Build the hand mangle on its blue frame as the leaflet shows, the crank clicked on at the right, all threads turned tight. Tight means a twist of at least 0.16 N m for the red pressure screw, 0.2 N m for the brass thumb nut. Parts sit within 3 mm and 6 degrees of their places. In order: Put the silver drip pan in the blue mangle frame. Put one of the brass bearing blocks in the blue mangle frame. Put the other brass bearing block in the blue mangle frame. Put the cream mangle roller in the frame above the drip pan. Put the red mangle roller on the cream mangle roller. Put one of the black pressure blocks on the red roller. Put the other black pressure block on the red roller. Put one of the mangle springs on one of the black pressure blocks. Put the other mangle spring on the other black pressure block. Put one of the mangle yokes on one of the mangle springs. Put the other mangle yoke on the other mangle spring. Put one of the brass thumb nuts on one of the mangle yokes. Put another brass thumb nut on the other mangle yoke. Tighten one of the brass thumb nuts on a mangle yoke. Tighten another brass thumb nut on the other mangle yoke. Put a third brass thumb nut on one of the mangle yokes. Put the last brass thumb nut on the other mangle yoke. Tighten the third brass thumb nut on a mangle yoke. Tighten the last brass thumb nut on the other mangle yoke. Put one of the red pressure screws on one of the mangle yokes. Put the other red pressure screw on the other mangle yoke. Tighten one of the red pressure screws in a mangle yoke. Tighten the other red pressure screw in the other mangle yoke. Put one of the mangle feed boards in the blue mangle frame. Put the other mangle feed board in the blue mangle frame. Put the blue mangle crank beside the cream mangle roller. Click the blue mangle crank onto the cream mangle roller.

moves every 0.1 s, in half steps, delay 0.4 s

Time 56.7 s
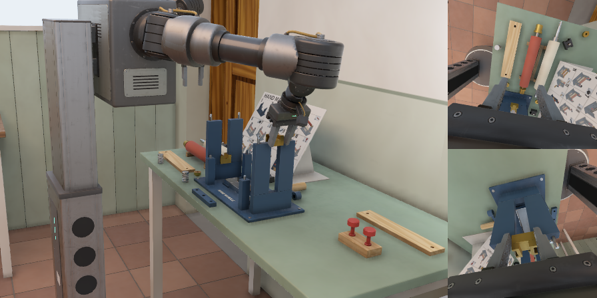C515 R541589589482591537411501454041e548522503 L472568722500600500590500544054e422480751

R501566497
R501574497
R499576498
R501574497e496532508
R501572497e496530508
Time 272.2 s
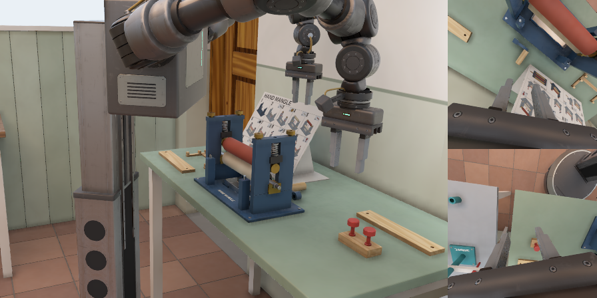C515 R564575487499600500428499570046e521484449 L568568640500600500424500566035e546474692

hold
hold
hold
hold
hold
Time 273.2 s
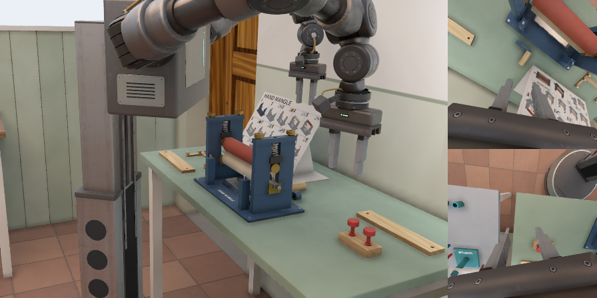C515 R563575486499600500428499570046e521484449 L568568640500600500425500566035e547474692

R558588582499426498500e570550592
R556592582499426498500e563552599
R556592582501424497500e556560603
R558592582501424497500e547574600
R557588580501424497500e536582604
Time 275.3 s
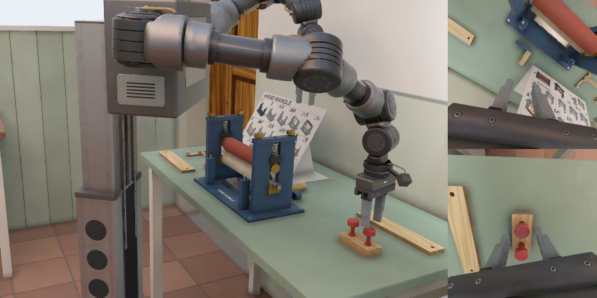C515 R596624533500600500425500434046e549523506 L568568640500600500425500566035e547474692

R499504503500526500500
R499516504500534500500
R499530504500536500500
R497536503500524500500
R498530501500508500472
R500518500
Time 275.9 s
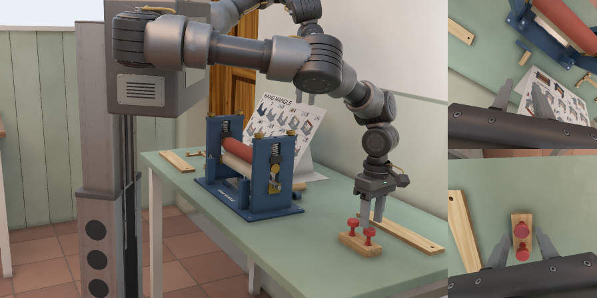C515 R596625533500600500417500444046e549525506 L568568640500600500425500566035e547474692

R500508500
hold
R500500500
hold
hold
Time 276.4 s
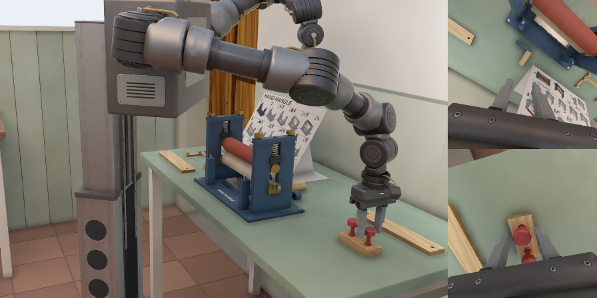C515 R595632534500600500410500456031e548531509 L568568640500600500425500566035e547474692

hold
R500502500
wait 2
R500486500 L503500484500488500500
R497466499 L507500466500472500510
R492434490 L514502436500446500500
R481408481500498500500 L520506409500426500500
R464394468500494500500e496408421 L524518390500412500500e556502398
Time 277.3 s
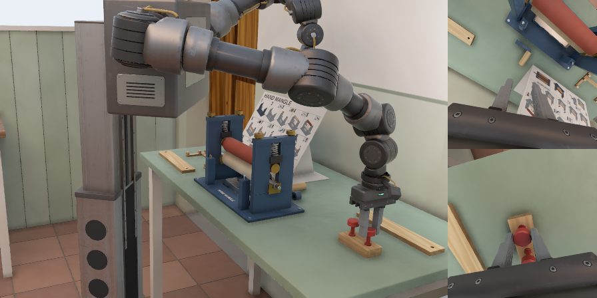C515 R595631534500600500411500455030e548530508 L568568639500600500423500563035e547474691

R449394456501492502500e486406410 L524532386500406500500e557514388
R438398447501490502500e475414403 L524552386500404500500
R432404443501490502500e468424405 L524568390499406498500
R431410441501490502500e459424411 L523580395499410498500
R431410441501490502500e453428417 L523584399499414498500
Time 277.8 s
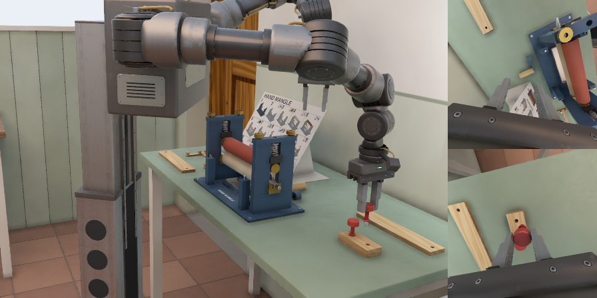C515 R589609528501600499412501452030e548511491 L573572616499600501400499502045e560474669

R429410440499488503500 L523588399499416498500
R429406440499488503500 L523586399499414498500
R429408440501488502500e432428432 L523586399499414498500
R426412439501488502500e422418438 L523586401499414498500
R421420436501488502500e415430438 L523584401499414496500
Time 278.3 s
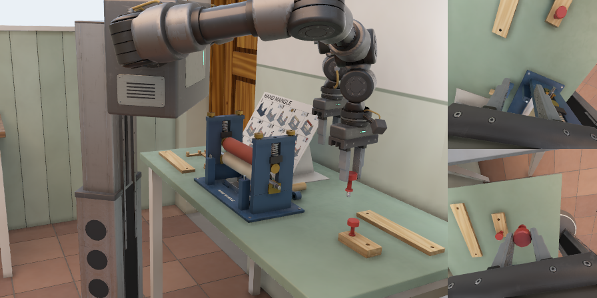C515 R570582511501600500418501443030e536491467 L580595585499600501436500423045e571492640

R418428433499488503500e412448433 L525582399499412496500
R420452432499488503500e417472435 L523570401499418498500
R427472436501488502500e420480445 L522558410501424497500
R447488455501492502500e442484465 L517538437501444497500
R468494475499496503500e464486483 L511520464499468498500
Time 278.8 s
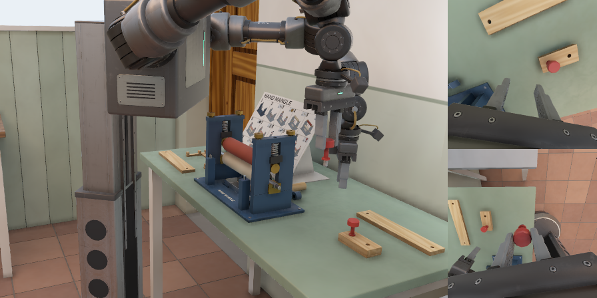C515 R552562496501600500424501435030e516474450 L585614561499600500502500400045e570516613

R487498492499498503500e485492494 L509508489499486498500
hold
hold
L500502500
hold
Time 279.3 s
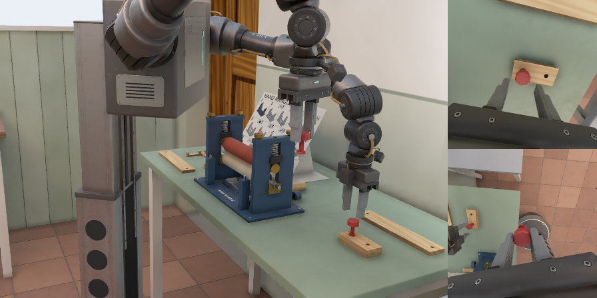C515 R540559485500600500428500430030e502470441 L588624546499600500544500410045e562528595

hold
L501500502500486500500
L501504504500472500500
L501518504500466500500
L501530504500466500500
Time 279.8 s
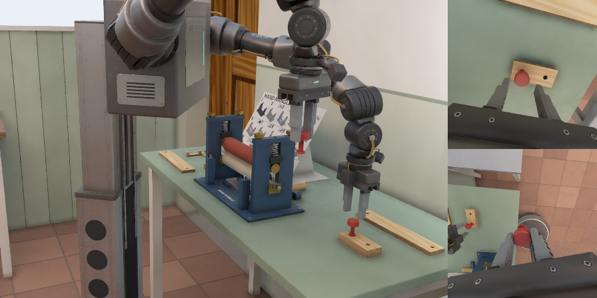C515 R540559485500600500428500430030e502470441 L589624546500600500544500410045e562528594

L501534502500476500500
L500530500499490498473
L500520500
hold
hold
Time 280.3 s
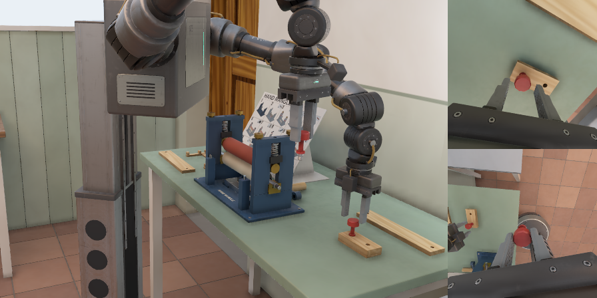C515 R540559486500600500428500430030e502470441 L589629547500600500565500424045e560533594

hold
L500502500
hold
hold
L500484500
L499464503500498500500
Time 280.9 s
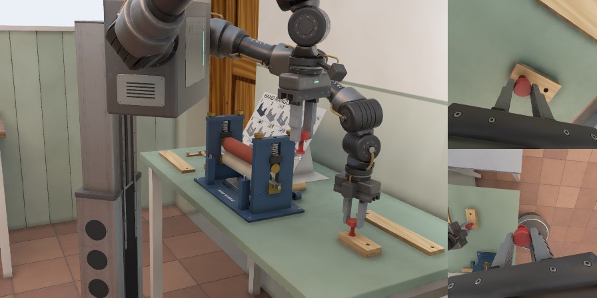C515 R540559486500600500428500430030e502470441 L589632547500600500566500425030e560535593

L494428513500490500500
L485402524501480502500e538426557
L476388542499466503500e542400572
Re502500499 L464390561501450502500e537392583
L458394574501440502500e529396591
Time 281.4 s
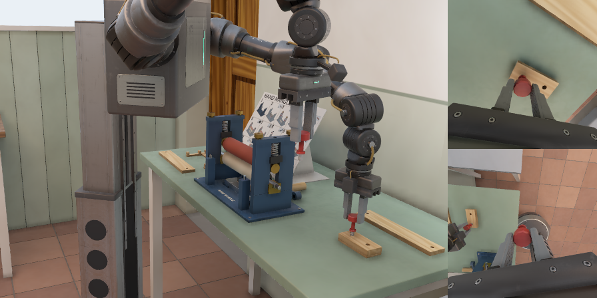C515 R540559486500600500428500430030e502470441 L588624548501600500568500427030e563530597

R498500501 L451402580501434502500e517398592
L453402584501432502500e507402588
L451404584501430504500e496402588
L452404582501432504500e489410586
L450406583501432504500e478410579
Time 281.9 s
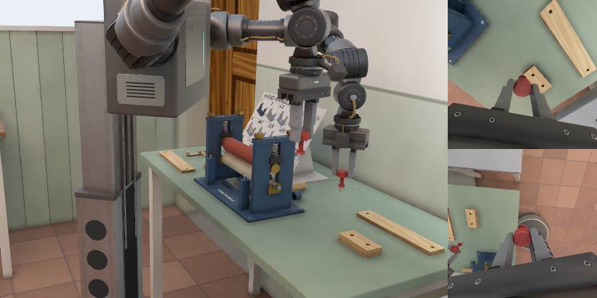C515 R540559486500600500428500430030e502470441 L580596563501600499593498464030e571504619

L454414575501438502500e473418575
L459424565501444502500
L472446548501460502500
L484466529501476502500
L494486513
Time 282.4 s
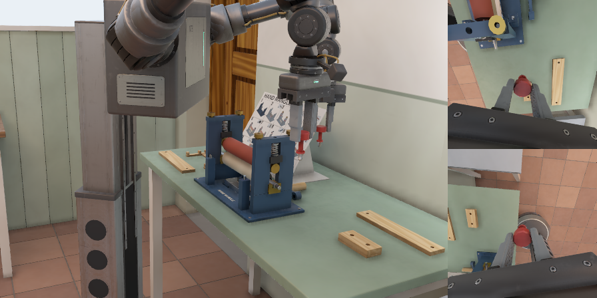C515 R540559486500600500428500430030e502470441 L567572584501600500597499523030e568480641

L499496503503496501500
hold
hold
hold
B499500506
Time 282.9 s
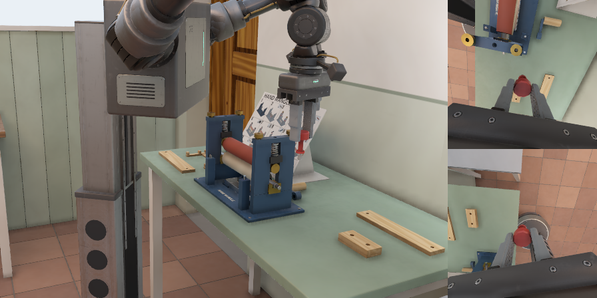C515 R540559486500600500428500430030e502470441 L563564591500600501590500543030e565474649

B498500516
B496500528
B495500539
R500498506 B494500549
L498498505 B492500558
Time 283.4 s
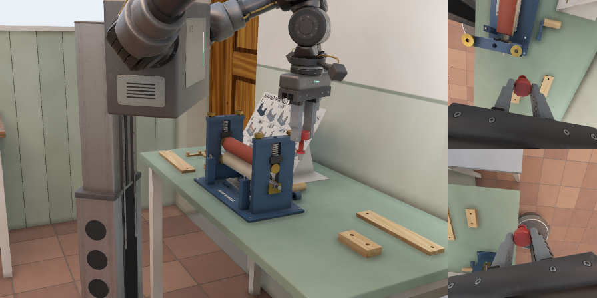C515 R542559488500600500430500428030e504470442 L562564594500600501589500546030e563474651

B491499566
B490499572
L499500503 B490499576
R499498503 L499500503 B489499578
B489499580
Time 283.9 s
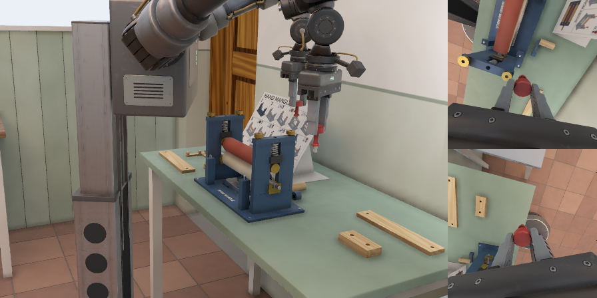C515 R555559510500600500447500416030e526470455 L552564618500600501578500563030e544474671

B489499580
B490499576
B490499573
B491499567
B492499558
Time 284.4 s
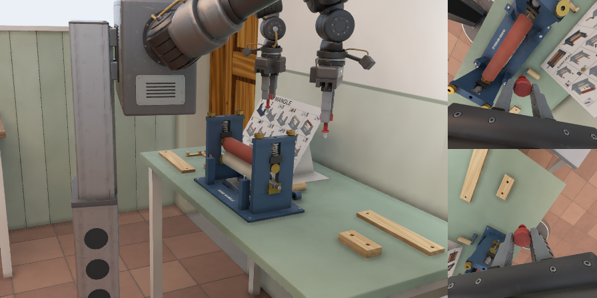C515 R564559544500600500473500404030e552470483 L531564646500600500556500583030e507474695

R501500497 B493500550
B495500541
R501500496 L501498497 B496500531
L503500497 B497500520
B499500509
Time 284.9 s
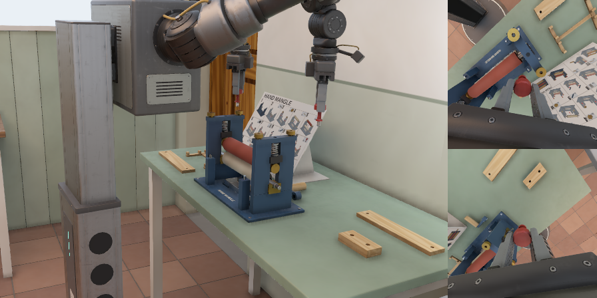C515 R564559569500600500494500400030e567470510 L510564662500600500538500593030e473474705

R501500496
hold
hold
L500498500
hold
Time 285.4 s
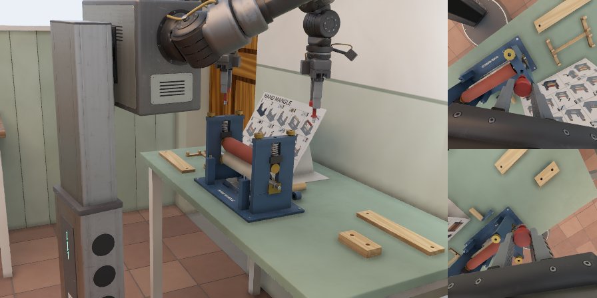C515 R564559576500600500500500400030e570470518 L504564666500600500532500595030e464475707

hold
hold
hold
R496500501500488500500 L500504500
R491500505500474500500 L498510501
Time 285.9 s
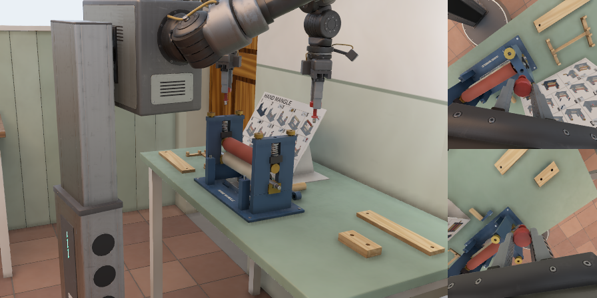C515 R564559576500600500500500400030e570470517 L504564666499600500532500595030e464474707

R485498512500452500500 L497516499
R480498515500432500500 L497520499
R476500517500418500500e499490522 L498518501
R476500517500412500500e497488522 L500510500
R475500519500408500500e498490524 L500504500
R474500517500410500500e498494524
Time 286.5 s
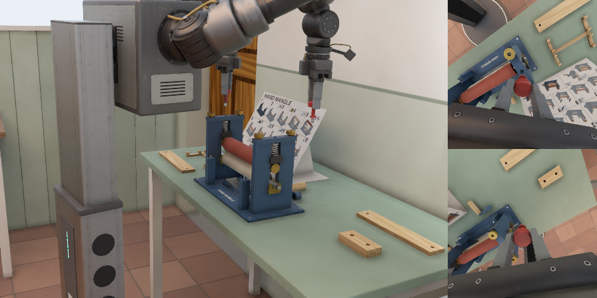C515 R562559577500600500526500403030e570470520 L504566665499600500532500595030e465477707

R472502518500408500500e500494525
R475504519503410501500e498496526
R475510519501410502500
R474514517500408500500
R474516517500408500500
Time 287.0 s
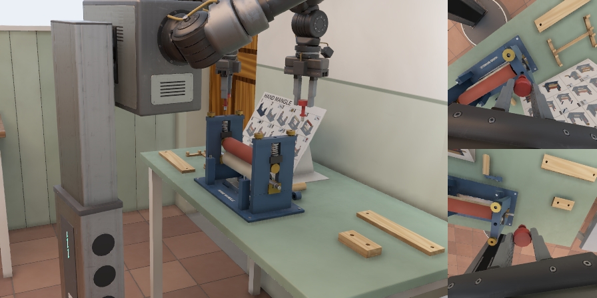C515 R555559582500600499588499452030e570468527 L504569665499600500532500595030e465478707

R475520519502408499500
R475522519502408499500e502508537
R474522517500410500500e500504538
R474520517500410500500e500508538
R475518519500410500500e500510538
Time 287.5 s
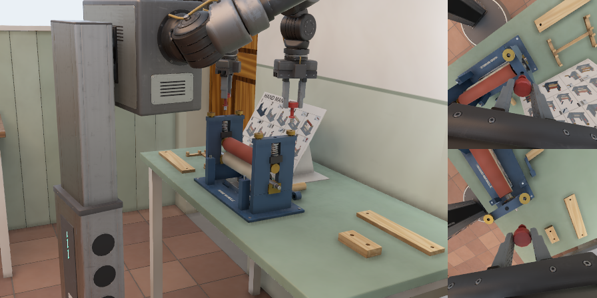C515 R549562587500600500594500534030e571469535 L504569665499600500532500595030e465478707

R478514516500418500500e499508534
R481510513500430500500e499506528
R486504509500450500500e498504518
R491502505500470500500e498502511
R496500501500486500500
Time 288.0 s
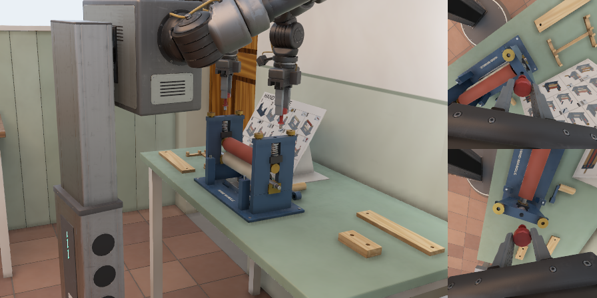C515 R541568592500600500532500595030e570471546 L504569665499600500532500595030e465478707

R498500501
hold
hold
R502508499 L499508498
R502516499502500499500 L501518497499500498500
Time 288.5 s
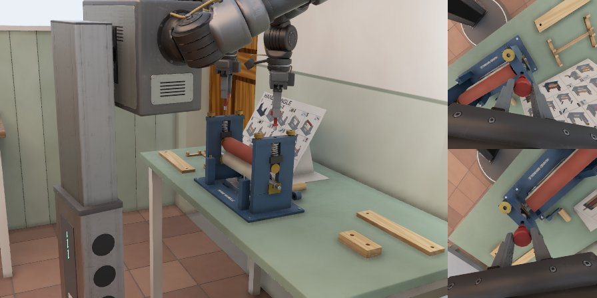C515 R539569594500600500506500600030e570472548 L504568665499600500532500595030e465478707

R502522499 L502524499
R502522499 L500524500
R500520500 L500518500
R498512501 L500512500
R498506501 L500506500
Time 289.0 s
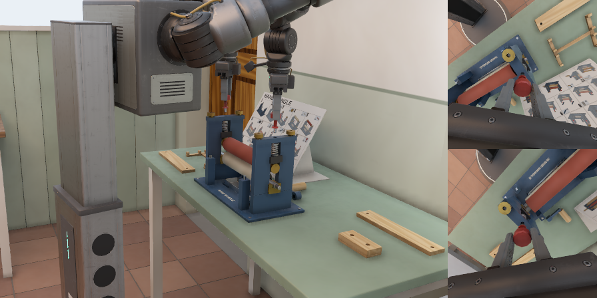C515 R540573593500600500506500600030e571474549 L504572665500600500532500595030e466480708

hold
hold
R500504500500542500500 L500504500500544500500
R500504500501586502500e498498501 L499504498500590500500e499494498
R500504500501604502500 L499504498500608500500
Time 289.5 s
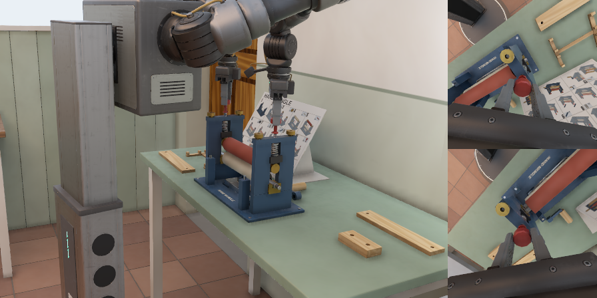C515 R540575594501600500506500600030e572476550 L504574665500600500532500595030e467482708

R500504500500604500500 L500504500500610500500
R500504500501604502500 L500504500500610500500e499492498
R500504500501606502500 L500504500500610500500
R500504500501608502500e498496501 L500504500500610500500
R500504500501606502500 L500504500500610500500
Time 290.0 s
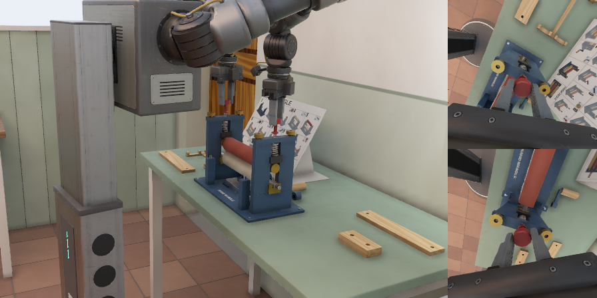C515 R540575594501600500567499574030e572476550 L504574665500600500586500551030e467481708

R500504500501606502500 L500504500500610500500e499494498
R500504500501606502500 L500504500500612500500
R500504500501604502500 L500504500500610500500e499494498
R502504499501606502500 L500504500500612500500
R502504499501606502500e499498498 L500504500500610500500e499492496
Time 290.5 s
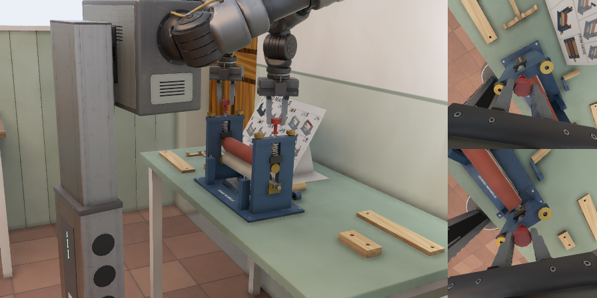C515 R540575594501600500599499487030e571475551 L504575665500600500590500456030e467479707

R502504499501608502500 L500504500500612500500
R502504499501606502500 L502504499500610500500
R502504499501604502500e501500497 L502504499500610500500e501492496
R502504499501606502500 L502504499500610500500
R502504499503606501500 L502504499500610500500
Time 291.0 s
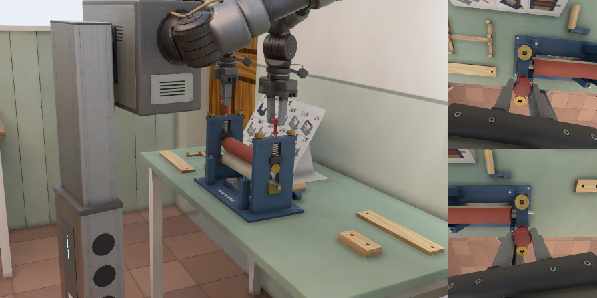C515 R540575594501600500538499408030e571475551 L504575665500600500501500400030e467477706

R502504499503606501500e501500496 L502504499500610500500e501490497
R502504499503604501500 L502504499500610500500
R501504497501606502500 L502504499500610500500
R501502497501606502500e499498498 L502504499500610500500
R501504497501606502500 L502504499500612500500
